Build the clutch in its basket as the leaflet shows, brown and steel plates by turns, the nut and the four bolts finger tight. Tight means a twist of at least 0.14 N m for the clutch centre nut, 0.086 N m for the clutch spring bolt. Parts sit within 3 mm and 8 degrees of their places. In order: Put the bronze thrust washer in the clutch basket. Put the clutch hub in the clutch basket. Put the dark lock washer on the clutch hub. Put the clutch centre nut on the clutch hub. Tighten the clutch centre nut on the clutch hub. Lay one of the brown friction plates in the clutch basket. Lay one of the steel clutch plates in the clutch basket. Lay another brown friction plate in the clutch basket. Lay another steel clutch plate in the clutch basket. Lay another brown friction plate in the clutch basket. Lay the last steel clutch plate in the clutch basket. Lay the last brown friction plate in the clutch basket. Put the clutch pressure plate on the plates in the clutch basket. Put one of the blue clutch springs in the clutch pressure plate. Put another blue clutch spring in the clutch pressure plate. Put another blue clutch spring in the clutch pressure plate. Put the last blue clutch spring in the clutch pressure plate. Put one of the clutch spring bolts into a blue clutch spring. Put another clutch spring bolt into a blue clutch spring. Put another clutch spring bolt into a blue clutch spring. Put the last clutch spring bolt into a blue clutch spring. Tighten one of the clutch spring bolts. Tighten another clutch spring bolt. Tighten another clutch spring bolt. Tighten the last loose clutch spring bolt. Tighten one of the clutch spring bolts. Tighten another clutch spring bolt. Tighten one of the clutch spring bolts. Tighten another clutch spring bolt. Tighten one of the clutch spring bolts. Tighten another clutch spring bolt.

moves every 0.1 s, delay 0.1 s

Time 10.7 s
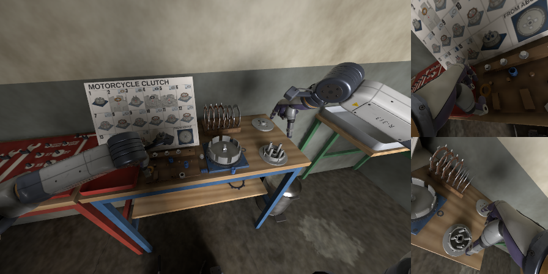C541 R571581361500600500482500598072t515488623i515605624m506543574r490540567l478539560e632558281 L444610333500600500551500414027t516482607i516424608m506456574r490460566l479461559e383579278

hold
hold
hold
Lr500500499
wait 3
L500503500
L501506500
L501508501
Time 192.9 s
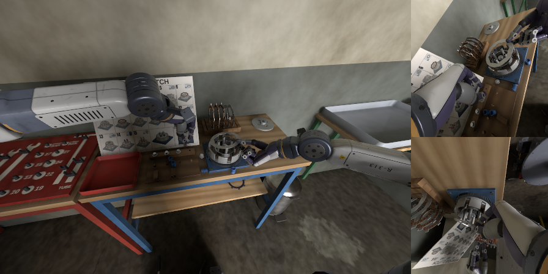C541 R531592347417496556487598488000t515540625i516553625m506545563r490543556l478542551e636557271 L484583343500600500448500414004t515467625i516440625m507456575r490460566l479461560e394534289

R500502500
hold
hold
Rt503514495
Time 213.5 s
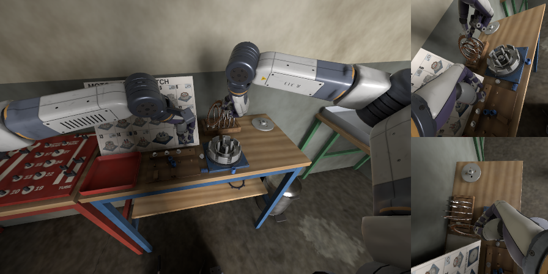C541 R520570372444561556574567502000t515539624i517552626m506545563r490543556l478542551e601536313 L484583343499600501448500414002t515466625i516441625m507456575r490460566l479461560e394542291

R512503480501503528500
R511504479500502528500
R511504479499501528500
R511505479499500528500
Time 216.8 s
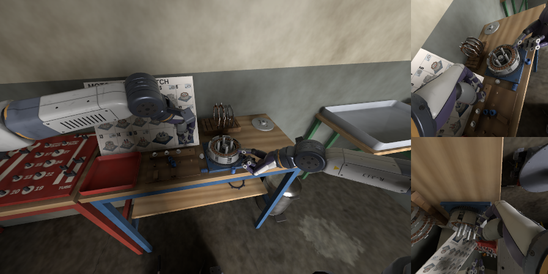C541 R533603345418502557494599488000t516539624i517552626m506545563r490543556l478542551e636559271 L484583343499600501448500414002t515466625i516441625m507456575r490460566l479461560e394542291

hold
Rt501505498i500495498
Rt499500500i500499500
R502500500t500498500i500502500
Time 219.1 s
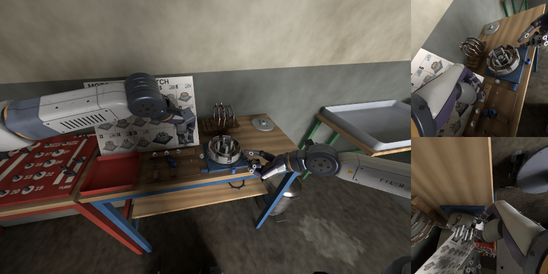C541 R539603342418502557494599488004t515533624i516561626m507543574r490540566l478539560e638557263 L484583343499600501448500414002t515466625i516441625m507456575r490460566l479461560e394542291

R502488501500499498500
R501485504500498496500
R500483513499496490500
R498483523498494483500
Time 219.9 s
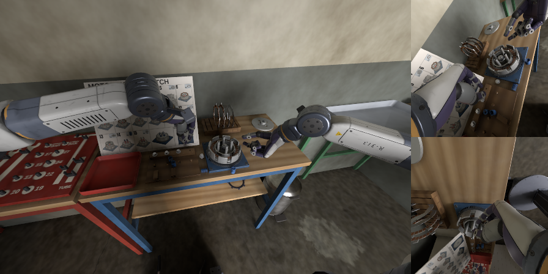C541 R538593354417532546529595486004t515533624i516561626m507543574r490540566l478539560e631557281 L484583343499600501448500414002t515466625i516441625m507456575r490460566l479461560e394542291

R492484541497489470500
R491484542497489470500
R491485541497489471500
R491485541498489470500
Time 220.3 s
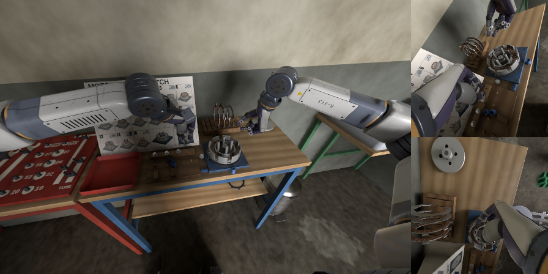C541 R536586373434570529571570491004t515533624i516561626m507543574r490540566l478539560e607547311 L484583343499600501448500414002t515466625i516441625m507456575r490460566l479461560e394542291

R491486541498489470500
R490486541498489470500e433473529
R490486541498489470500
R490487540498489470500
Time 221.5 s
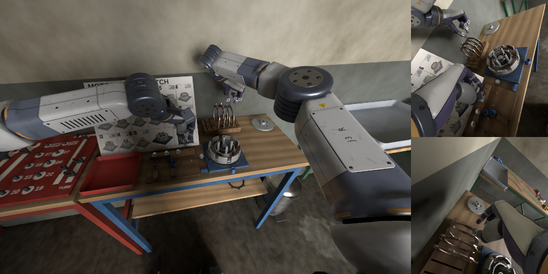C541 R531579405502599511598496518004t515533624i516561626m507543574r490540566l478539560e553536327 L484583343499600501448500414002t515466625i516441625m507456575r490460566l479461560e394542291

hold
hold
hold
hold
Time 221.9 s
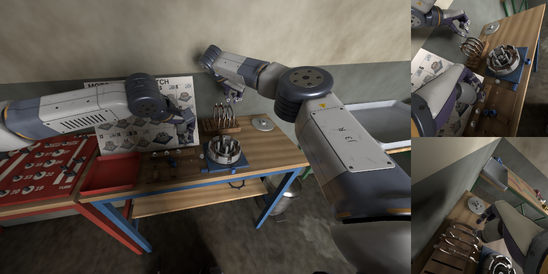C541 R531579405502599511598496518004t515533624i516561626m507543574r490540566l478539560e553536327 L484583343499600501448500414002t515466625i516441625m507456575r490460566l479461560e394542291

R501502500
R502505500
R504508501
R504510501501499500500
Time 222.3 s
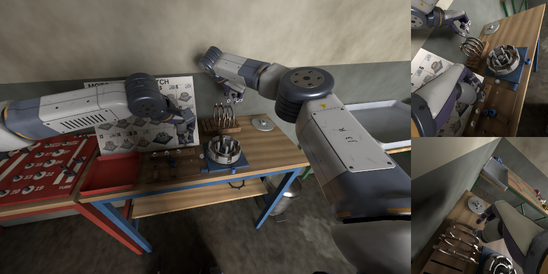C541 R532581405502599511598496518004t515533624i516561626m507543574r490540566l478539560e554537327 L484583343499600501448500414002t515466625i516441625m507456575r490460566l479461560e394542291

R503510501
R502508500
R501508501
R500508501
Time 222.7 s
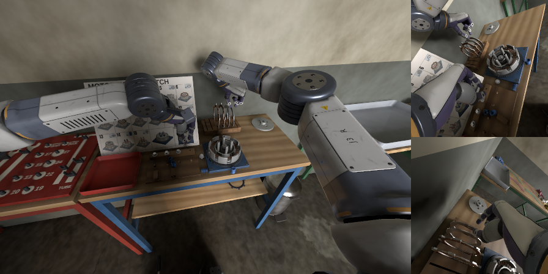C541 R533585405502599512598496519004t515533624i516561626m507543574r490540566l478539560e556538328 L484583343499600501448500414002t515466625i516441625m507456575r490460566l479461560e394542291

R499506501
R499504500
R500502500
hold
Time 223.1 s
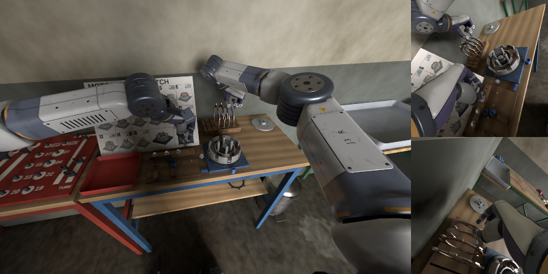C541 R532587405502599512598496519004t515533624i516561626m507543574r490540566l478539560e556539328 L484583343499600501448500414002t515466625i516441625m507456575r490460566l479461560e394542291

hold
hold
R499500500t500505500i500494500
hold
R498500500t500505500i501494500
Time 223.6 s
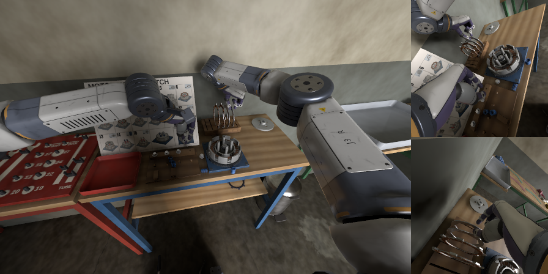C541 R532587405502599512598496519001t515535624i516559626m507543574r490540566l478539560e556539328 L484583343499600501448500414002t515466625i516441625m507456575r490460566l479461560e394542291

Rt500505500i501493500
R499500499t500504500
Rt499505500
R500500500t500503498i500496498m500500499
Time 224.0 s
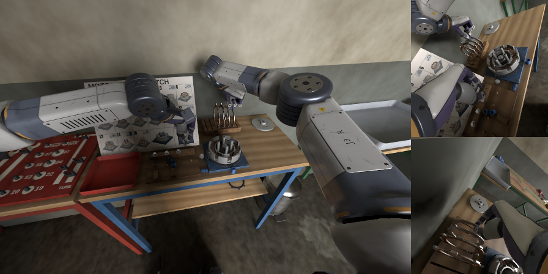C541 R532587405502599512598496519000t515539625i516553626m507543574r490540566l478539560e555539328 L484583343499600501448500414002t515466625i516441625m507456575r490460566l479461560e394542291

Rt501508497i502491497m500500497r500500498l501500498
Rt501512495i502486495r500500497
Ri502487495m500500497l501500497
Rt501513495m500500497r500500497l501500497
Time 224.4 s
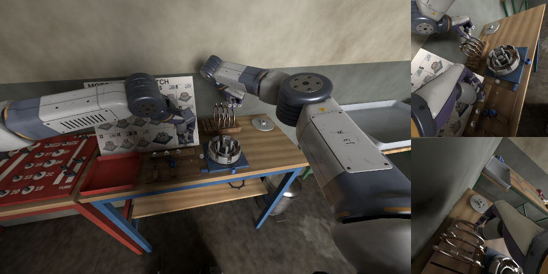C541 R532587405502599512598496519000t515540624i516552626m507543572r490540564l479539558e555539328 L484583343499600501448500414002t515466625i516441625m507456575r490460566l479461560e394542291

R500497500m500500497r500500497
R500493500m500500497r500500497l500500498
R500486500m500500497r500500497l500500498
R500481499
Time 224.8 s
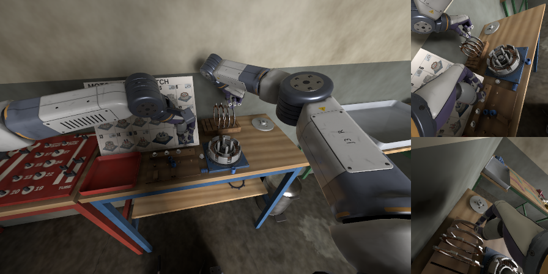C541 R532585405502599512598496519000t515540624i516552625m507544568r490540561l479539555e555539327 L484583343499600501448500414002t515466625i516441625m507456575r490460566l479461560e394542291

R500473497501501502500m500500497r500501497l500501498
R500467493502503504500
R500461488503505506500m500500497l500501498
R501456483504507509500e517474491
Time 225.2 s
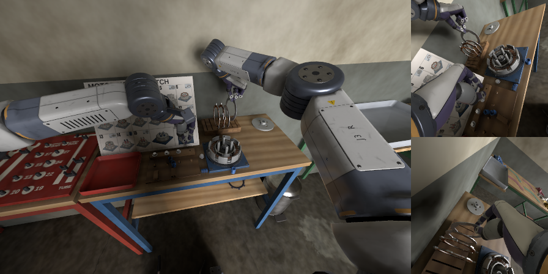C541 R532571403497599515599500515000t515540624i516552625m507544565r491541558l479541553e557531326 L484583343499600501448500414002t515466625i516441625m507456575r490460566l479461560e394542291

R501460479506508513500t502512496m500501498r499501499l500501498e527470487
R502471475507510517500e538476486
R503485472507510521500e547490488
R503495471507510524500r500502499e555501486
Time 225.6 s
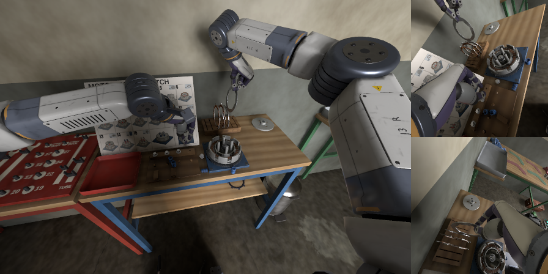C541 R532559395481595524598518504000t515540624i517552625m507545563r490541557l478541551e567523322 L484583343500600501448500414002t515466625i516441625m507456575r490460566l479461560e394542291

R503501471507510525500
R503502470507510525500
R502502469506510526500
R502503470505508526500
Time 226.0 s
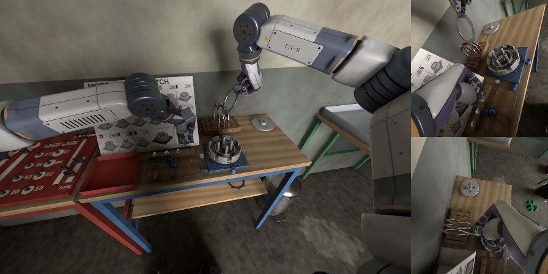C541 R532558383454580539586552494000t515540624i517552625m507545563r490543556l478542551e590525315 L484583343499600501448500414002t515466625i516441625m507456575r490460566l479461560e394542291

R502504470504507527500
R502504471503507527500
R501503471503506528500
R501503471503504528500
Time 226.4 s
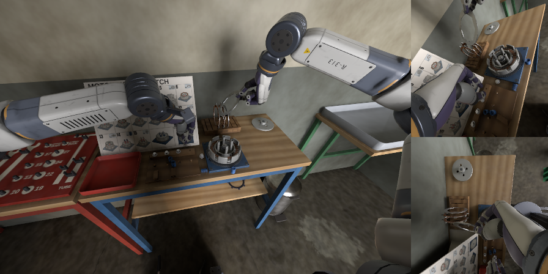C541 R531558371433555550559580490000t515540624i517552625m507545563r490543556l478542551e609534306 L484583343499600501448500414002t515466625i516441625m507456575r490460566l479461560e394542291

R501504471502503528500t503513495
R501505471501503529500
R500511473501503527500
R500519476501502523500
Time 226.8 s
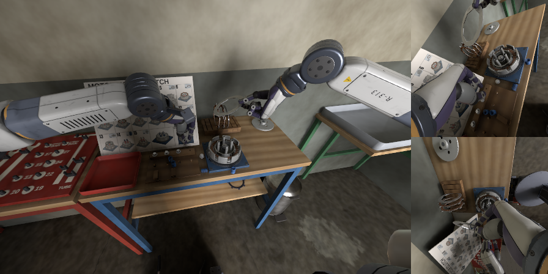C541 R531559358420520556518598490000t515540624i517552625m507545563r490543556l478542551e627547288 L484583343499600501448500414002t515466625i516441625m507456575r490460566l479461560e394542291

R500532479500501519500
R500545483499500515500
R500553486499499512500
R501554488499499510500
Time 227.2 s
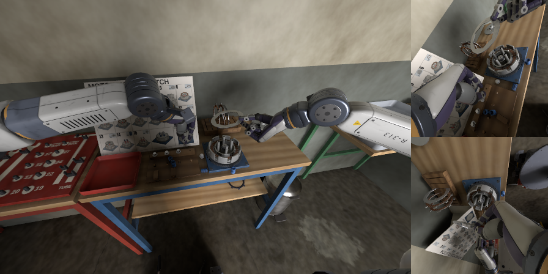C541 R531573351418504557497599490000t515540624i517552625m507545563r490543556l478542551e633553277 L484583343499600501448500414002t515466625i516441625m507456575r490460566l479461560e394542291

R501548491499499508500
R500538493499499505500
R500526496
R500517499
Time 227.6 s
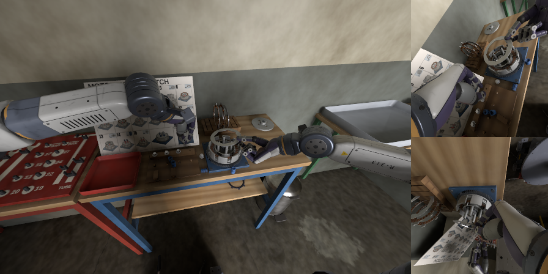C541 R531590347417496556487598488000t515540624i517552625m507545563r490543556l478542551e636557271 L484583343499600501448500414002t515466625i516441625m507456575r490460566l479461560e394542291

R500509500500500500500
hold
hold
R500500500
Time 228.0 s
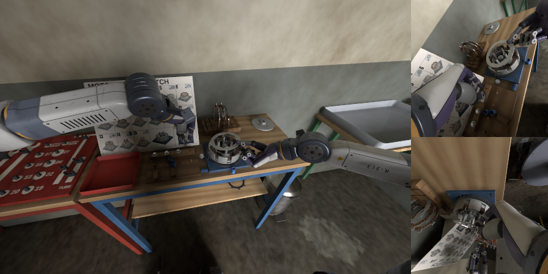C541 R531594347417496556487598488000t515540624i517552625m507545563r490543556l478542551e636558271 L484583343499600501448500414002t515466625i516441625m507456575r490460566l479461560e394542291

hold
hold
R500501500
R500503500
R500505500
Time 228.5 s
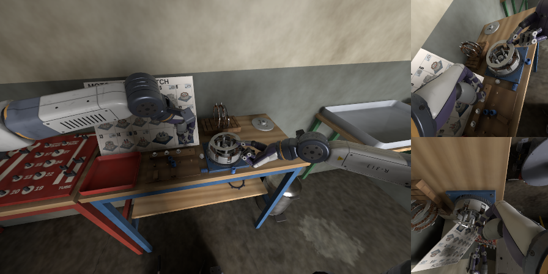C541 R531594347417496556487598488000t515540624i517552625m507545563r490543556l478542551e636558272 L484583343499600501448500414002t515466625i516441625m507456575r490460566l479461560e394542291

R500507501500501501500
R500508501
R500508501
R500507501
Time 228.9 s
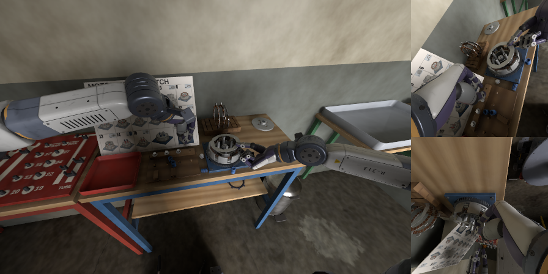C541 R531598347418495556486598488000t515540624i517552625m507545563r490543556l478542551e635558272 L484583343499600501448500414002t515466625i516441625m507456575r490460566l479461560e394542291

R499507501t504514495i502489496
R499506501
R500504501
R501502500
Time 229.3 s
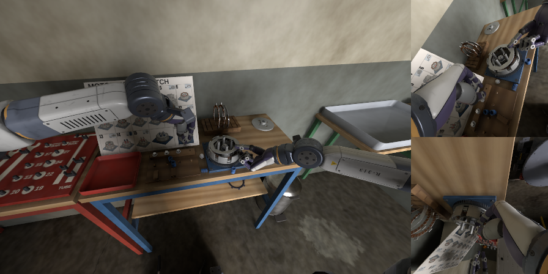C541 R531600348417495556486598488000t515540624i517552625m507545563r490543556l478542551e635559273 L484583343499600501448500414002t515466625i516441625m507456575r490460566l479461560e394542291

hold
hold
hold
hold
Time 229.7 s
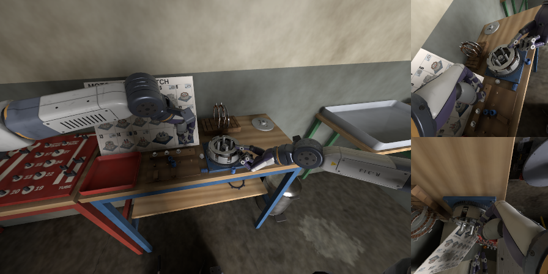C541 R531600348418495556486598488000t515540624i517552626m507545563r490543556l478542551e635559273 L484583343499600501448500414002t515466625i516441625m507456575r490460566l479461560e394542291

R500501500501501500500
R499502500
R499504500
R500505500
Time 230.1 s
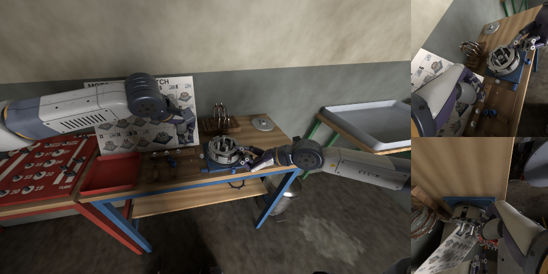C541 R531601348418495557486598489000t515540624i517552625m507545563r490543556l478542551e635559273 L484583343499600501448500414002t515466625i516441625m507456575r490460566l479461560e394542291

R501504500
R501502499501500500500
hold
R501500499
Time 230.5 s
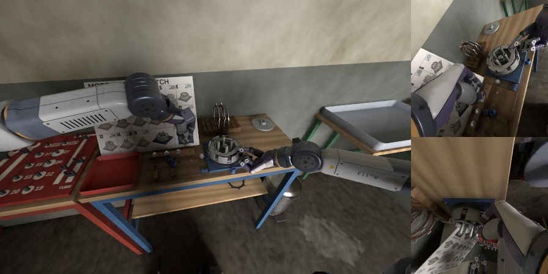C541 R531602347418495557487599490000t515540624i517552625m507545563r490543556l478542551e635559273 L484583343499600501448500414002t515466625i516441625m507456575r490460566l479461560e394542291

R501500500
R501500500
hold
hold
hold
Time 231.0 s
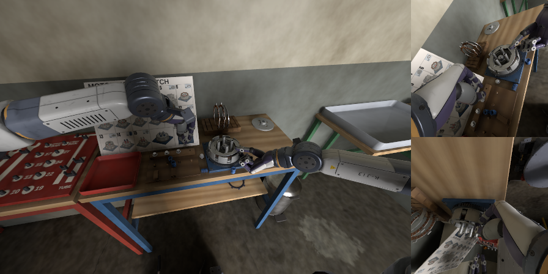C541 R532602347418495557487599490000t515540624i517552626m507545563r490543556l478542551e635559273 L484583343499600501448500414002t515466625i516441625m507456575r490460566l479461560e394542291

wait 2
Rt501496500i500499500l501500500
Rt502498499i500499500
Rt503498499i500499500
Rt502498499
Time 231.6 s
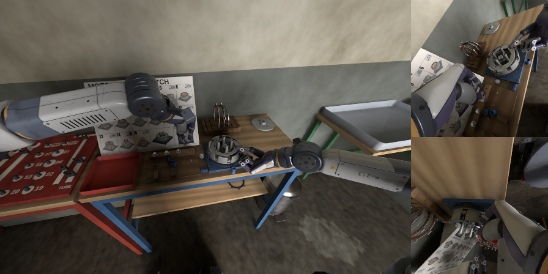C541 R532602347418495557486599490000t517537624i516553626m507545563r490543556l479542551e635559273 L484583343499600501448500414002t515466625i516441625m507456575r490460566l479461560e394542291

Rt501496499
Rt501494500i500499500
Rt498492501
Rt497493501
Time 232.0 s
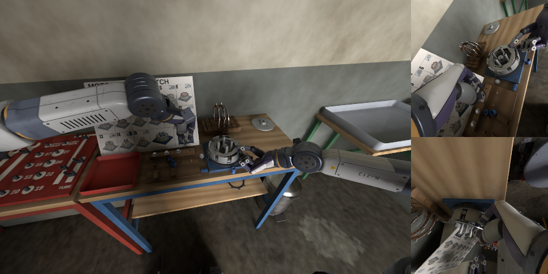C541 R532602347418495557486599490001t518532623i516552626m507545563r490543556l479542551e635559273 L484583343499600501448500414002t515466625i516441625m507456575r490460566l479461560e394542291

hold
hold
R501500499t499500500
R503500498
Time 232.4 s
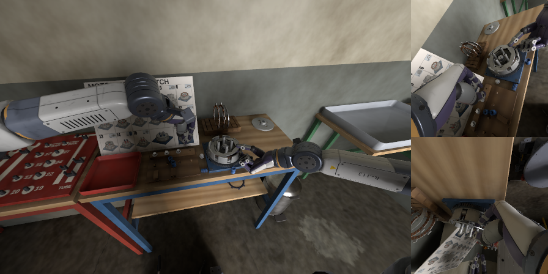C541 R532602347418495557486599490007t515527624i516552626m507545563r490543556l479542551e635559272 L484583343499600501448500414002t515466625i516441625m507456575r490460566l479461560e394542291

R504500497
R505499497
R505499497
R504500496
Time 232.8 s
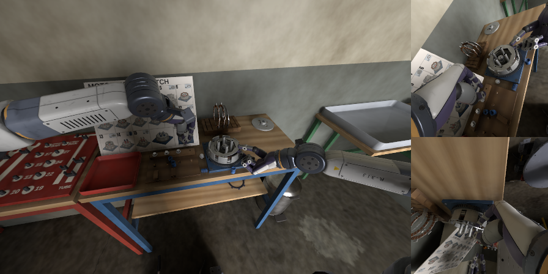C541 R533602346418495557486599490006t515527624i517552626m507545563r490543556l479542551e636559271 L484583343499600501448500414002t515466625i516441625m507456575r490460566l479461560e394542291

R504500496
R504500496
R505500497
R505500497
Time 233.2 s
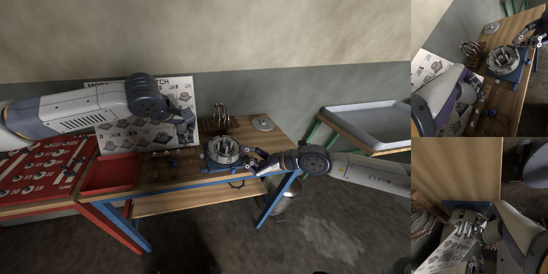C541 R535602344418495557486599490006t515527624i517551625m507545563r490543556l479542551e637558267 L484583343499600501448500414002t515466625i516441625m507456575r490460566l479461560e394542291

R505500497
R504500496t500499500
R504499497
R505499497
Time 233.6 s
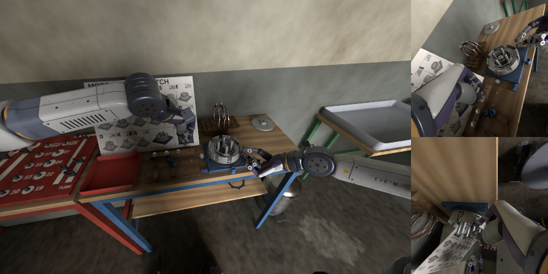C541 R537602343418495557486599490006t515527624i517551625m507545563r490543556l479542551e637558265 L484583343499600501448500414002t515466625i516441625m507456575r490460566l479461560e394542291

R504500498
hold
hold
R500500500
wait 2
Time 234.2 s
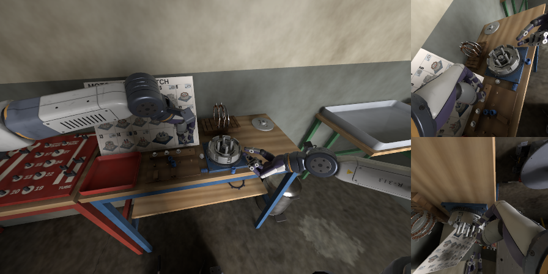C541 R538602342418495557486599490006t514526624i517551625m507545563r490543556l479542551e638557263 L484583343499600501448500414002t515466625i516441625m507456575r490460566l479461560e394542291

Rt500501500i499506500m500499505r500498503l500499501
Ri499506500m500498507r500497504l500498505
Rt500489500i498517500m500498508r500499505l500499504
Rt500477500i498529500m500500506r500499503l500499506
Rt501468500i499540499m500501504r500500502
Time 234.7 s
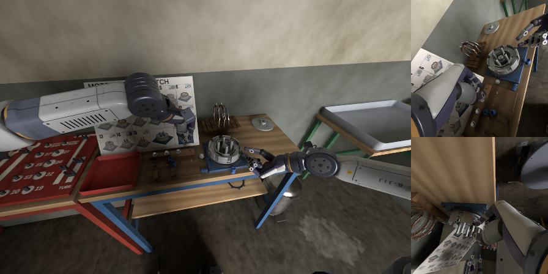C541 R538602342418495557486599490014t514522624i515559627m507542570r490541560l478540555e638557263 L484583343499600501448500414002t515466625i516441625m507456575r490460566l479461560e394542291

Rt501471499i499540498m500500502r500500502l500499504
Ri501527497m499501502r500500502
Ri501522496r500500502
Rt500497499i502523494r500500502l501500501
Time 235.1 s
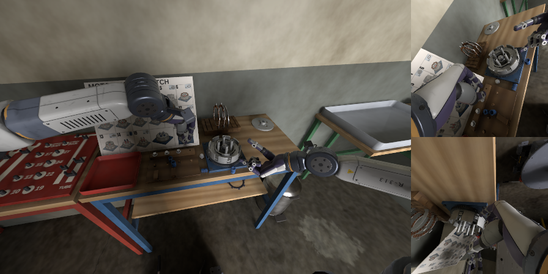C541 R538601343418494557486599491061t515489624i515589627m506543574r490541563l478539559e638557264 L484583343499600501448500414002t515466625i516441625m507456575r490460566l479461560e394542291

Ri502526493r500500502
Ri502528492r500500502
Rt500504501i501523494
R501504500t500517501i500499498
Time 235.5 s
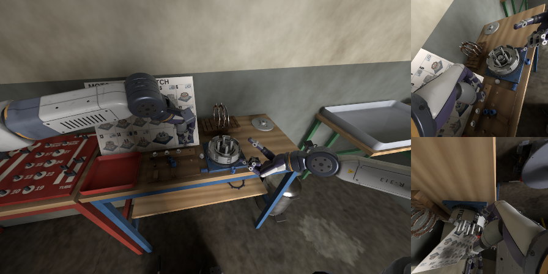C541 R538600343418493557486599491064t515488623i515591627m506544574r490541565l479539560e638557264 L484583343499600501448500414002t515466625i516441625m507456575r490460566l479461560e394542291

R502501500i500498498
R502495500499500498500t500513500i500497498
R501487501500499497500t500512500i500492499
R497483507500497492500t500513500i500489500
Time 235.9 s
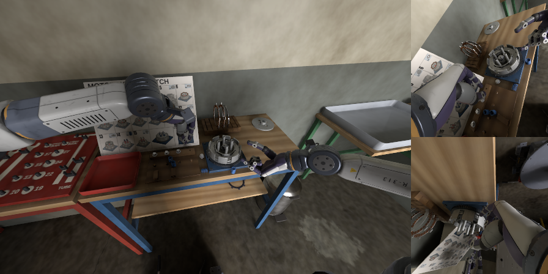C541 R539598342418496557488599490044t515506624i515586625m506544574r490541566l479539560e638557262 L484583343499600501448500414002t515466625i516441625m507456575r490460566l479461560e394542291

R494483516500496485500t500512500i500488500
R490484525501495478500t500510500i500488500e488497542 Le501500500
R487484532501494473500t500509500i500488500e481492555
R486483534502493470500t500508500i500488500
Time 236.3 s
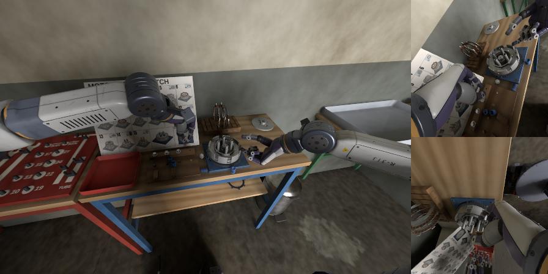C541 R536593349416515551512599491025t515519624i515573625m506544574r490541566l479539560e636557271 L484583343499600501448500414002t515466625i516441625m507456575r490460566l479461560e394542291

R485484533501493469500t500509500i500489500
R484484533501493470500t500510500i500494500
R483484533502493470500t500501500i500497499
R482485533502493470500t500505499i501492498m500500498r500500499l500500499
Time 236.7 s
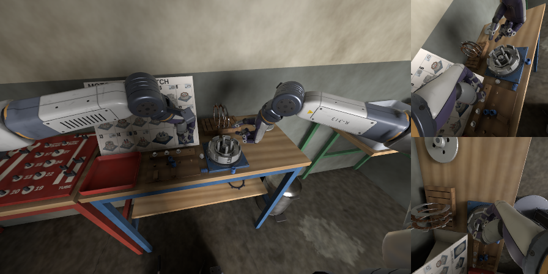C541 R529586365427554543558581498008t515530624i516562625m506544574r490541566l479539560e617548302 L484583343499600501448500414002t515466625i516441625m507456575r490460566l479461560e394542291

R482485532501493470500t500501500i500499500m501500500r500500501l500500499e446471543
R482486532501492470500t500505499i500496499m500500499r499500500e442470537
R482486532501492469500t500499500i499503501m500500501r500500501l500500501
R481487533502493469500t500501500i500499500
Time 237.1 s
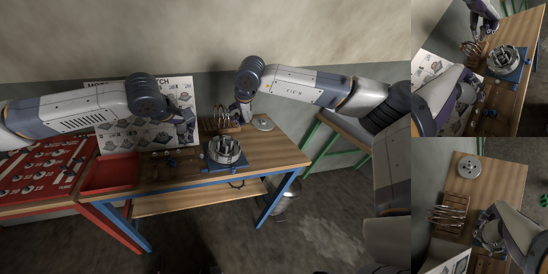C541 R524581377448577537584554506004t515532624i516558625m506544574r490540566l479539559e600539314 L484583343499600501448500414002t515466625i516441625m507456575r490460566l479461560e394542291

R481488533502493470500t501505499i501495499m500500499r500500499l500500499
R482491531501493472500t500499500i500501500m500500501r500499500l501500500
R483493529501493473500t500500501i500503501r500499500
R488500521501495481500i499505501m500500501r500500501l500500501
